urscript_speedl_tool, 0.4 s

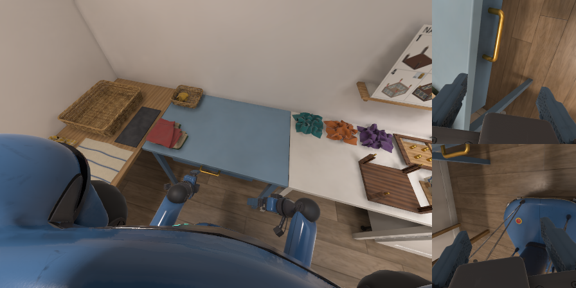R 192 731 163, -47 84 26, 85 51 -11, 94. L -108 767 282, 15 83 53, -22 55 -81, 94. Base. Camera 1610, 0 83 56, 100 0 0

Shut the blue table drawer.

speedl(in_tool([0.001, 0.001, -0.005, -0.02, 0.03, 0.00]), a=5) # right
rq_move(0) # right
speedl(in_tool([-0.006, 0.002, -0.020, -0.03, 0.00, 0.00]), a=5) # left
rq_move(0) # left
set_base([0.000, 0.000, 0.000])
